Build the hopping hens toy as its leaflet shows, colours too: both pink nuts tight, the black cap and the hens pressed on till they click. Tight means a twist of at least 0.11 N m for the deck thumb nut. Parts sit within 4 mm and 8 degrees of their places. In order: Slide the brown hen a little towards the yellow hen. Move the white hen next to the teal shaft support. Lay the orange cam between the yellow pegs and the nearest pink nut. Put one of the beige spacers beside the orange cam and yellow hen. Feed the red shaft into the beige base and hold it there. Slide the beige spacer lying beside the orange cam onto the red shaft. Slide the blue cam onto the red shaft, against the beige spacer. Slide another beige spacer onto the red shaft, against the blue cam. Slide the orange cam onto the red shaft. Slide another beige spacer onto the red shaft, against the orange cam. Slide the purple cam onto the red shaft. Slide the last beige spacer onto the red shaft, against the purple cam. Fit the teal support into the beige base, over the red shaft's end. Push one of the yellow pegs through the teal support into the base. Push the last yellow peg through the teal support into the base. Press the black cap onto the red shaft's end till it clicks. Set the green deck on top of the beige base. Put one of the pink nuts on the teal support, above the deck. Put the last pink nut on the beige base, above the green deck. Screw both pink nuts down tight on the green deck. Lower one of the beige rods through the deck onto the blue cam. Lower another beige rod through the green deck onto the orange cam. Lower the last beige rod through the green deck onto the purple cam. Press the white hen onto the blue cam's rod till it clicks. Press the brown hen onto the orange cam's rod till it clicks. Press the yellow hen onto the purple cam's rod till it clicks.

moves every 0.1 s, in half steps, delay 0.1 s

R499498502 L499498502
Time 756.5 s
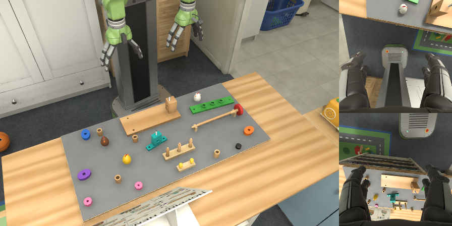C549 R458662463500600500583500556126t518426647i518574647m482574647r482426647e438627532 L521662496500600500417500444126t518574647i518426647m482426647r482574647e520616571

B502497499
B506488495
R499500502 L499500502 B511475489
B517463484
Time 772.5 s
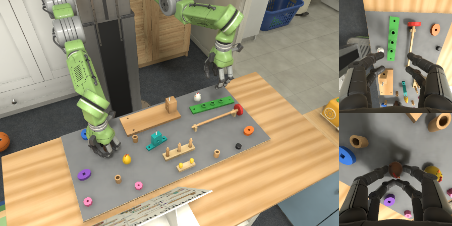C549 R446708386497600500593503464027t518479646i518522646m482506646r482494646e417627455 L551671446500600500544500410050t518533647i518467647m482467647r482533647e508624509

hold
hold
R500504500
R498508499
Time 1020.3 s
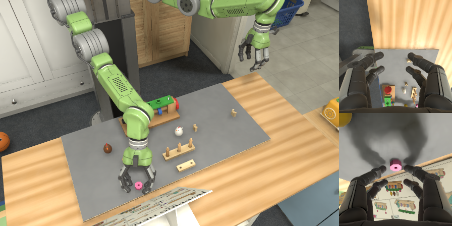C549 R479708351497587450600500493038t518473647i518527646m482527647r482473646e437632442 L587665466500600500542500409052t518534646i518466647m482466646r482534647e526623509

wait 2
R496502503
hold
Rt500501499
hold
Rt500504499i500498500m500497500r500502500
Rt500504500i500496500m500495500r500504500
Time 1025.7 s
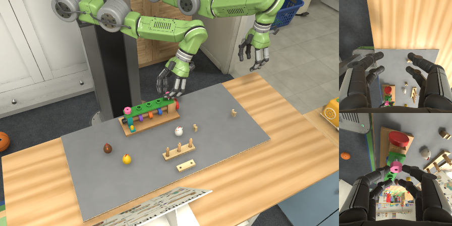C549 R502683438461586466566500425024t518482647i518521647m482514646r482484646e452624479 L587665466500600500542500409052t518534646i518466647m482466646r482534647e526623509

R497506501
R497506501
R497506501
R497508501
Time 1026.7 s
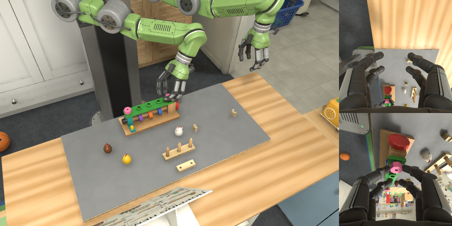C549 R502686438461586466566500425025t518482647i518522647m482514646r482484646e451625479 L587665466500600500542500409052t518534646i518466647m482466646r482534647e526623509

Rt500501500i500499500
Rt500499500i500500499
Ri500501500m500501500r500499500
Rt500498500i500502500m500502500r500498500
Rt500497500i500503500m500503500r500497500
Rt500497500i500503500m500504500r500496500
Rt500493500i500507500m500510501r500491501
Ri500504500
Ri500501500m500507501
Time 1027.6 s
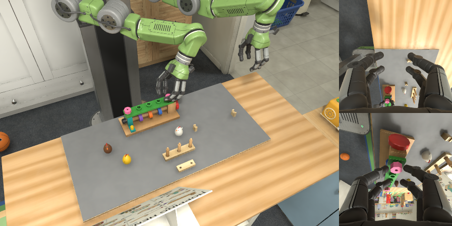C549 R502686438461586466566500425033t518477647i518526647m482519646r482479646e451625479 L587665466500600500542500409052t518534646i518466647m482466646r482534647e526623509

Rm500504500r500497500
hold
hold
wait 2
R496484500500496500500t500506500i500494500m500495500r500505500 L487500498500486500500t500495500i500506500m500505500r500494500
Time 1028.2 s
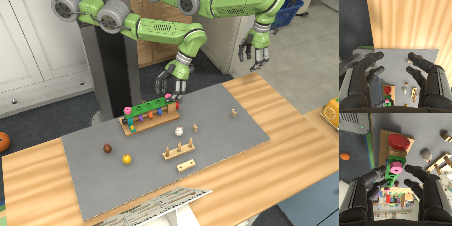C549 R502686438461586466566500425039t518473647i518527647m482527646r482473647e451625479 L587665466500600500542500409052t518534646i518466647m482466646r482534647e526623509

R493472501501490498500 L478502494500470500500t500489500i500511500m500511500r500488500
R486474498504474497500t500506500i500494500r500505500 L469504492500456500500t500488500i500512500m500512500r500487500
R476486495506456496500t500505500i500494500m500495500r500506500 L464502492500446500500t500489500i500511500m500512500r500492500
R470492492507446495500t500501500i500499500m500498500r500502500 L460504490500442500500t500495500i500505500m500505500r500494499
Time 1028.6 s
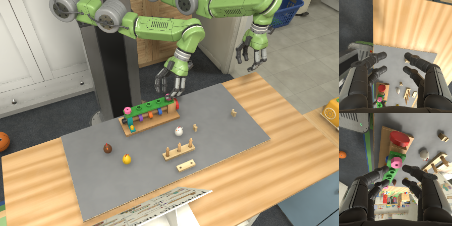C549 R501682438466587464572500431027t518479647i518522647m482523646r482478647e448626480 L584666465500600500559500419034t518525646i518475647m482474647r482524647e523622510

R469494492507442495500t500508497i500489496m500490497r500511496 L460504490500442500500t500496500i500504500m500505500
R469496490508442497500t500501500i500498500m500498500r500502500 L460506490500442500500t500493498i500511497m500510497r500488496
R472498489508442497500e434540508 L461506488500442500500t500499500i500502500m500502500r500498500e488494503
R474500490510442498500e464524505 L463506489500442500500r500501501e480504504
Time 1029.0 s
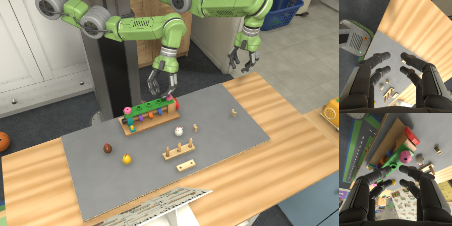C549 R496681436485590459594500465014t518485646i518515645m482516645r482485645e432635483 L576667463500600500587500450019t518517646i518482646m482483646r482517646e518621511

R472500489509440500500 L463506489500442500500
R472498489509440500500i500501500r500499500 L463504489500442500500
R469500490509440500500 L460506490500442500500
R470498488508440502500 L460506490500442500500
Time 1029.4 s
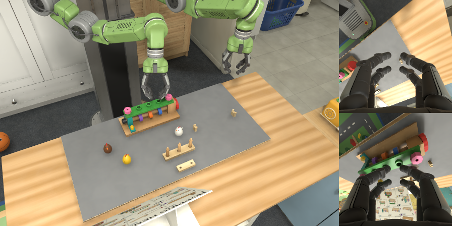C549 R491681434503593463600500507019t518482647i518517647m482518646r482483647e419640485 L569668460500600500599500490020t518518646i518482647m482482646r482518647e513621512

R470498488509440504500 L460506490499442502500
R473498487509442504500 L462506491499442502500
R476500486508442506500 L463506489500442500500
R475500488508440506500 L463506489500442500500
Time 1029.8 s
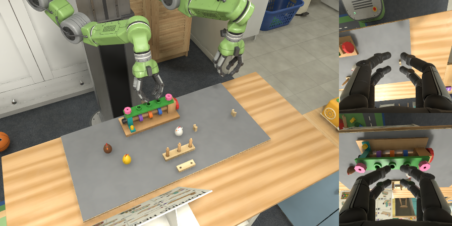C549 R486681431515595473588500548020t518482647i518518647m482518646r482482647e412642486 L561670458500600500595500532020t518518646i518482647m482482646r482518647e509620514

R475498488506440505500 L462506491500442500500
R475498488505442507500 L462506491499442502500
R475500488505442509500 L463506489499442502500
R477500489505440509500 L463506489500442500500
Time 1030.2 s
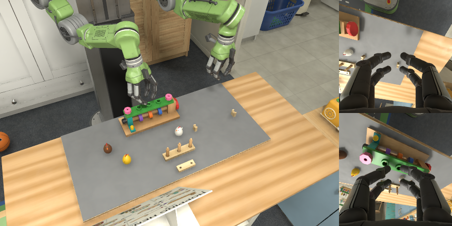C549 R481681429520597485560500580020t518482647i518518647m482518646r482482647e411642484 L553671456500600500574500568020t518518646i518482647m482482646r482518647e506622515

R477500489505440509500 L463506489500442500500
R477498487502442510500 L462506491500442500500
R477498487501442512500 L462506491500442500500
R477500489501440512500 L462506491499442502500
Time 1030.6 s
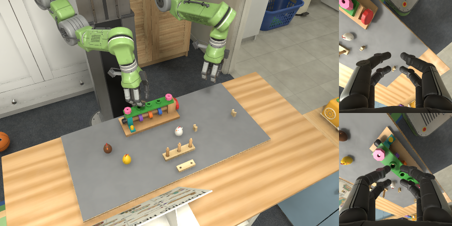C549 R477681426518598496522500598020t518482647i518518647m482518646r482482647e412641481 L546673453500600500540500592020t518518646i518482647m482482646r482518647e503624516

R478500491500440509500 L461506488499442502500
R478500491498442508500 L462506491500442500500
R478500491497442510500 L462506491500442500500
R478500490496442509500 L462506491500442500500
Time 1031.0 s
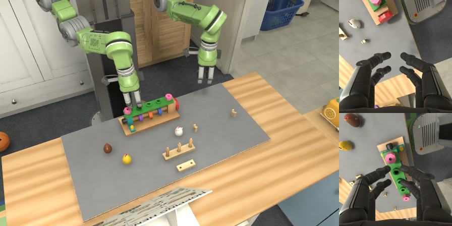C549 R472682424511599503479500598020t518482647i518518647m482518646r482482647e415641477 L538675451500600500499500600020t518518646i518482647m482482646r482518647e500625517

R478502490496442509500 L463506489499442502500
R478504491494444508500 L463506489499440502500
R479506492494446508500 L463506489500440500500
R483510494495458506500e499504502 L462506491500442500500
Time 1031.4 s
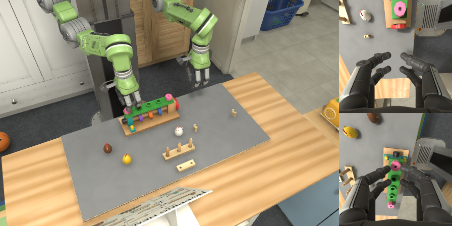C549 R467682422503600503441500581020t518482647i518518647m482518646r482482647e416641475 L531676448500600500458500591020t518518646i518482647m482482646r482518647e498625517

R488510497496470503500 L462506491500442500500
R493508501497484501500 L462506491498442499500
L464506492500442500500
L465504490499442502500
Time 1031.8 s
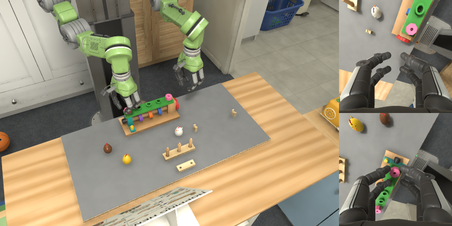C549 R465684421500600500423500564020t518482647i518518647m482518646r482482647e415643476 L523678446500600500424500565020t518518646i518482647m482482646r482518647e496625518

L463506489499442502500
L462508491498442499500
L462506491500442500500
L462506491500442500500
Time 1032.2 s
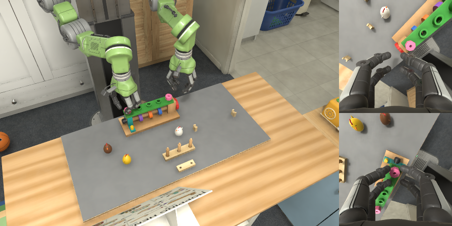C549 R465685421500600500423500564020t518482647i518518647m482518646r482482647e415643476 L516679444500600500404500529020t518518646i518482647m482482646r482518647e494625517

L463508489500442500500
L465510490500444500500
L467512491498448499500
L474514494497460501500
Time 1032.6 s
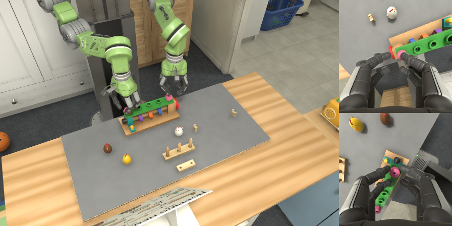C549 R465684421500600500423500564020t518482647i518518647m482518646r482482647e415643476 L508681441500600501401500487020t518518646i518482647m482482646r482518647e493625516

L483516498499472502500
L491510500500484500500
L496504500
hold
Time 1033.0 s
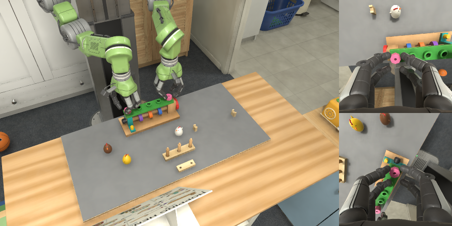C549 R465684421500600500423500564020t518482647i518518647m482518646r482482647e415643476 L504684440500600500406500466020t518518646i518482647m482482646r482518647e492625516

hold
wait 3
L501500503
hold
hold
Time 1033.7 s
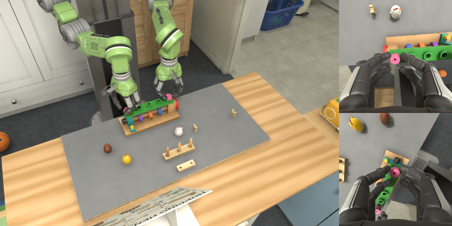C549 R465684421500600500423500564020t518482647i518518647m482518646r482482647e415643476 L504684440500600500406500465020t518518646i518482647m482482646r482518647e492625516

hold
R499506502 L499504502
R501516503e500502500 L501510503499498502500e500516500
R501520503e499498502 L501514503e500522500
R501518503e499496502 L499514502e500520500
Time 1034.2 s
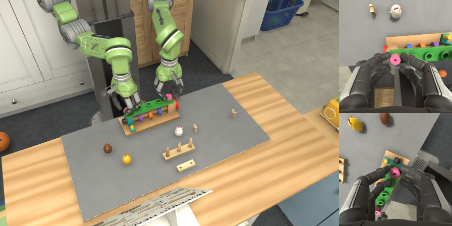C549 R465686421500600500424500564020t518482647i518518647m482518646r482482647e415643476 L504685440500600500406500465020t518518646i518482647m482482646r482518647e492626516

R499510502e499496502 L497512501e501514498
R499504502e499496502 L499510502e501514498
Re500496500 L499506502e501512498
Re500496500 Le501510498
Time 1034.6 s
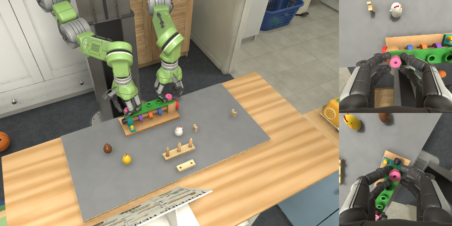C549 R465689421500600500423500564020t518482647i518518647m482518646r482482647e414642477 L504688440499600500406499465020t518518646i518482647m482482646r482518647e492630516

hold
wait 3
R499500502
R501500503
hold
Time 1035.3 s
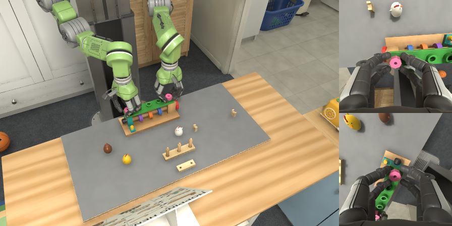C549 R465689421500600500423500564020t518482647i518518647m482518646r482482647e414642477 L504689440499600500406499465020t518518646i518482647m482482646r482518647e492631516

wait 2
Rt500506500i500495500m500496500r500505500 Lt500496500i500505500m500505500r500495500
hold
Rt500506500i500495500m500495500r500505500 Lt500495500i500505500m500505500r500495500
Rt500506500i500495500m500495500r500505500 Lt500496500i500505500m500505500r500495500
